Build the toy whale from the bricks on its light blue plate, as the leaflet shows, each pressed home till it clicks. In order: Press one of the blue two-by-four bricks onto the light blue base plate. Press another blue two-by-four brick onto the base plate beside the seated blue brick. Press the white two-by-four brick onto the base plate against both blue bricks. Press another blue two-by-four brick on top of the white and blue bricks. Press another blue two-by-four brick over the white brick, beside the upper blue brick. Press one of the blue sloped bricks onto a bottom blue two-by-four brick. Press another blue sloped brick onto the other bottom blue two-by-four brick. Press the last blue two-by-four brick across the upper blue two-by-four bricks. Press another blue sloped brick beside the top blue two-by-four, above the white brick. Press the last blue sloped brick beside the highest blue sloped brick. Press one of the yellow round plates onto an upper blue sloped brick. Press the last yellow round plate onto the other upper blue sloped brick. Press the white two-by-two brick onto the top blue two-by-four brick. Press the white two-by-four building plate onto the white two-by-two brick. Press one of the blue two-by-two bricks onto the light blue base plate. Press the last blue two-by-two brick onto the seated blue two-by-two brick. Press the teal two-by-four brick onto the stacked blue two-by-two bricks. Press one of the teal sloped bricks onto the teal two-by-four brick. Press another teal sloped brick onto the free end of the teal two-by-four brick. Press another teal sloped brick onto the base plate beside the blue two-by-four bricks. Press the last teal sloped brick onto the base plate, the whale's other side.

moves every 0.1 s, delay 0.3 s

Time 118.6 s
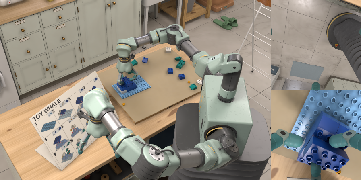C544 R484830614501600497552497415047t500469633i527516632m472516633e552761631 L466767451500600500509500600142t500582647i571459647m429459647e512723399

R502488499501500501500
R502479498503500502500
R505476495507500504500
R510479491511500506500
R512487490511500506500
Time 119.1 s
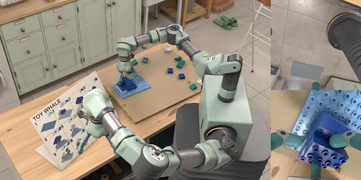C544 R484827614500600497552498415047t500469633i527516632m472516633e553759631 L466767451500600500509500600142t500582647i571459647m429459647e512723399

R508493493508500504500
hold
hold
hold
R501499499
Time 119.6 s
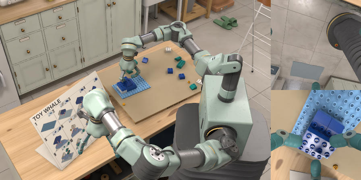C544 R487821612493599510552512415047t500469633i527516632m472516633e556757632 L467767451500600500509500600142t500582647i571459647m429459647e512723399

hold
R502499498500501500500t500503500i497498500m504498500
R502499499500508500500t500511500i490494500m510494500
R501500499500517500500t500510500m510494500
R500501499500524500500t500512500i490494500m511494500
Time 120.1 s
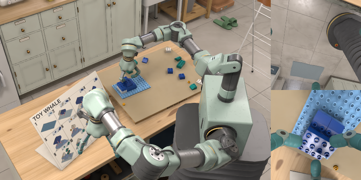C544 R487821612494599511551512415043t500471633i526515632m474515633e556757632 L466767451500600500509500600142t500582647i571459647m429459647e512723399

R500502499500525500500t500500499i498499499m502499499
R501502499500525500500t500505496i491495494m509495494
R501501499500525500500t500502500i496498500m504498500
R501501499500526500500t500502501i498499502
R501501499500526500500t500502502i500500503
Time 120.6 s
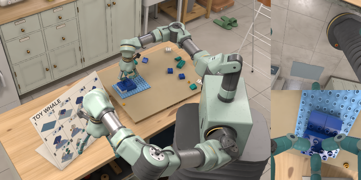C544 R486822612497599512523512403020t500481631i515509631m485509631e554758631 L466767451500600500509500600142t500582647i571459647m429459647e512723399

R501501499500525500500t500503499i496498498m504497498e490499495
R500501499500523500500t500509494i487493490m513492490
R500502499500516500500t500502499i497498498m503498498
R501504499t500498502i504502503m495503503
R502505499i505504505
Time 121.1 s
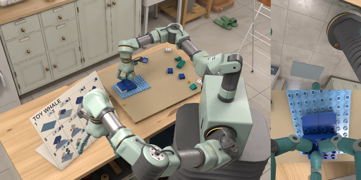C544 R486823612502599512484512402004t500488630i508505629m493504629e551758630 L466767451500600500509500600142t500582647i571459647m429459647e512723399

R502505500500500500500m496503503
R502509500t500500501i502502502
R502514500i503502503m497502503
R502519500
R502521501i504503504
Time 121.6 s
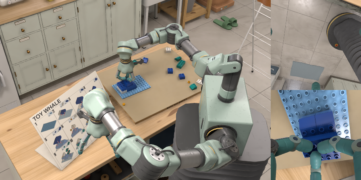C544 R486825612503599512477512403009t500486632i510506630m490506630e551759630 L467767451500600500509500600142t500582647i571459647m429459647e512723399

Ri504504505m496504505
Rt500502499
R502512502t500505498i500502503m501502503
R502505502i499501502m501501502
R502498502
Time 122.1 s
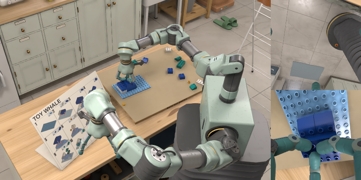C544 R486826611501599511477511403009t500484633i510504628m490504628e550760630 L467767450500600500509500600142t500582647i571459647m429459647e512723399

R502491501
R502484500
R503480498t500504498i498499500m501499500
R503483498t500498501i503502503m497502503
Rt500497502
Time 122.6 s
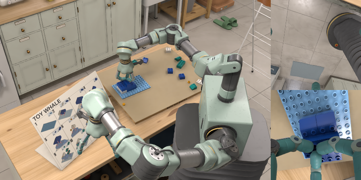C544 R486825612503599511478512403005t500488631i509505630m491505630e551759630 L466768451500600500509500600142t500582647i571459647m429459647e512723399

hold
Rm498501501
hold
hold
hold
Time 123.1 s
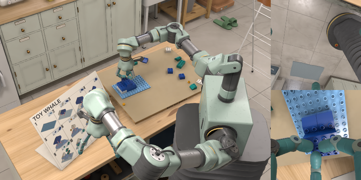C544 R487821612503599512478512403011t500487633i512507632m489507632e551757630 L466767451500600500509500600142t500582647i571459647m429459647e513723399

R506499509500501499500t500492500i507504500m493504500
R511501521500501498500t500483501i514509500m486508500
R518504538501502496500i513508500
R523506550501503495500
R527507561501504493500
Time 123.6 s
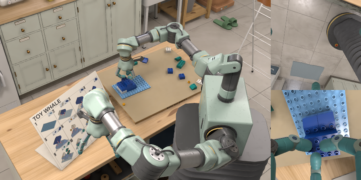C544 R489821616505599511477512403033t500475633i520512632m479512633e552757631 L466767451500600500509500600142t500582647i571459647m429459647e513723399

R530507566501505491500t500499499
R531508569502506490500
R531508569502506489500
R530508569502506489500
R530507568502505490500
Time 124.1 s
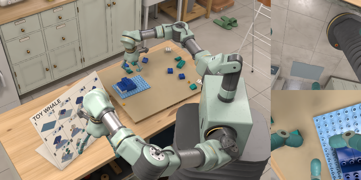C544 R501825644518598512472517405045t500469633i526515633m474515633e560759634 L466767451500600500509500600142t500582647i571459647m429459647e513723399

R529508564502505491500
R527509558502504493500
R521510545501502495500
R515510531501501497500
R508507516
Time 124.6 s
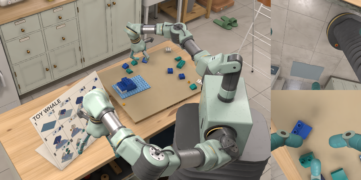C544 R512829671531594511468522408045t500469633i526515633m474515633e556761633 L466767451500600500509500600142t500582647i571459647m429459647e512723399

hold
hold
hold
R502498498
hold
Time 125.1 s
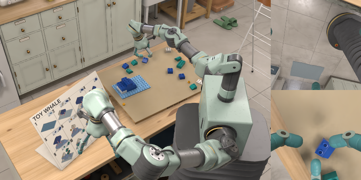C544 R516832680534593512467523408045t500469633i526515633m474515633e552765631 L466767451500600500509500600142t500582647i571459647m429459647e513723399

hold
R500505498
R500511499
R500515498
R501513498
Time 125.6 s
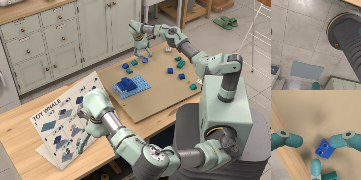C544 R516834680534593512467523408045t500469633i526515633m474515633e552765631 L466767451500600500509500600142t500582647i571459647m429459647e513723399

R501508498
hold
hold
hold
hold
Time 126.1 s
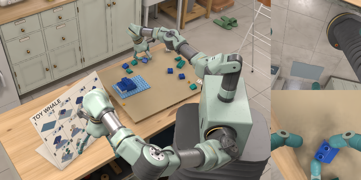C544 R516839680534593512467523408045t500469633i526515633m474515633e550768630 L466767451500600500509500600142t500582647i571459647m429459647e513723399

hold
Rt500507500i493496500m504498500
Rt500510500i491495500
R502498498501500500500t500506500i496497500m504497500
Rt500503500i500500499m501500500
Rt500502500i500501499m501500499
R502498499501500500500
Rt500499499i496498499m504498498
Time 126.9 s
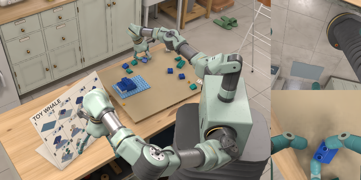C544 R516839680534593512467524409034t500478633i522512633m476513633e550768630 L466767451500600500509500600142t500582647i571459647m429459647e513723399

R502497498500500500500t500500498i494497497m507497497
Rt500502497i491495496m509496496
R501496497499500501500
R499489495
R497480490499501500500
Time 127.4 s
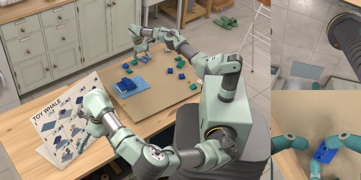C544 R516838680534593512467524409031t500479631i522510632m477511632e551768630 L466767451500600500509500600142t500582647i571459647m429459647e513723399

R490473476500504500500
R482472460500507500500
R474475446500511500500
R470478439500515500500
R468480435500518500500
